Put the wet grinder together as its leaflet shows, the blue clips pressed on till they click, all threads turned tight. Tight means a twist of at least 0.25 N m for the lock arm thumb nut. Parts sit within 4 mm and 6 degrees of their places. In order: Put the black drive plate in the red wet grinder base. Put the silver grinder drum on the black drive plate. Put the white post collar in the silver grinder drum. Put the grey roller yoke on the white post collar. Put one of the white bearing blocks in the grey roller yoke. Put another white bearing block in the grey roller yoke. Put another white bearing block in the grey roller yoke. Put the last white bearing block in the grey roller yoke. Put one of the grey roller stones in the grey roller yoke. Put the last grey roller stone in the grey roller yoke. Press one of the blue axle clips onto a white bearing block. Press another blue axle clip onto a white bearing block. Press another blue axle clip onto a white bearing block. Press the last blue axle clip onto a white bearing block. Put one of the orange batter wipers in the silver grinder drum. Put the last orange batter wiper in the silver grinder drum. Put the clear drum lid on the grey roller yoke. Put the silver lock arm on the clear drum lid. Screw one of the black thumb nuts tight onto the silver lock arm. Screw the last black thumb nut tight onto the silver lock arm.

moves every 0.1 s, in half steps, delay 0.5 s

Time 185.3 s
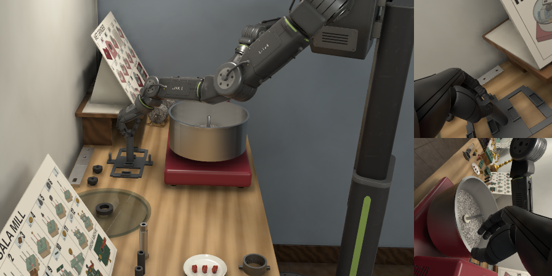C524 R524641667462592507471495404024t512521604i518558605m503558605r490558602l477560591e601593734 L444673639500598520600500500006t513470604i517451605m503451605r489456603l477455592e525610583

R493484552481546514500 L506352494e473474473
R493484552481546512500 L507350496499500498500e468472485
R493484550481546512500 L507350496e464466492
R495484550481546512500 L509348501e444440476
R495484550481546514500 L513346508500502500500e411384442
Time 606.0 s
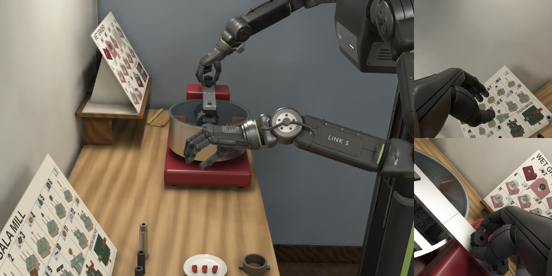C524 R507640678502600500400502509022t511523604i521559605m504557604r492534549l482534544e593566706 L500626499443582498582557502023t512478604i518443606m503443606r489442602l477441592e616610479

R498498501502448499500t501501500i500503500m499502500
R502500499500396500500t502501499i501504500m499503500
R504500499499366498500t501501499i500504500m500504500
R504498501499362498500t500500499m500503500
R501494504498374501500i500501500m500501500
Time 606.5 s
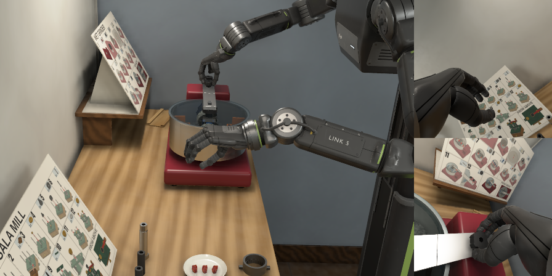C524 R507640678500600500424500565026t509519604i520559605m505558604r492534548l482534544e589580701 L500626499443582498582557502023t512478604i518443606m503443606r489442602l477441592e616610479

R499492504497388505500t500496500i500499500r500500501l500500501
R497492505497394505500t501497501m501501501r500500502l500499503
R497494503497392505500
R497494499497384503500i499500501r500501503l500499503
R499494496494374502500t501500500r500500503l501499502
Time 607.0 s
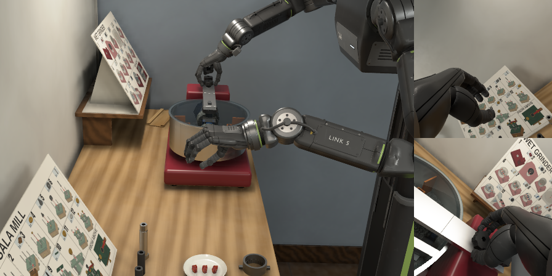C524 R508640677503600501401503489032t511518603i521564605m504562604r492533549l482534544e593566706 L500626499443582498582558502023t512478604i518443606m503443606r489442602l477441592e616610479

R500494494494370502500l500500501
R500494494496402501500l500500501
R503496495498444501500
R503496497500478500500r500500501
Rm500501500
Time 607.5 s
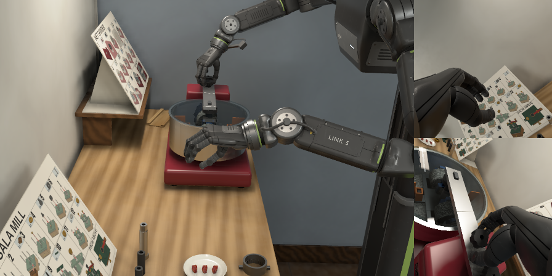C524 R507640678501600502438502422035t512515604i520564606m505563605r492534553l482533548e588571704 L500626499443582498582557502023t512478604i518443606m503443606r489442602l477441592e616610479

Rr499500501l501500501
hold
Rt500505500i500494500m501494500r500500501
R502500499500502500500t500511500m501489500
R502500499500504500500i500494500m500492500
